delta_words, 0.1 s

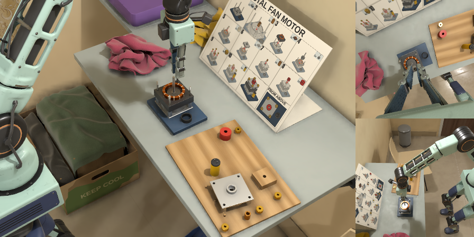R 1 916 1060, 1 100 0, 41 -1 -91, 14. Base. Camera 1092, 0 73 69, 100 0 0

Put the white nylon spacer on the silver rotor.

R left 12 down 2 away 11 tipaway 0 close 14 B500500500
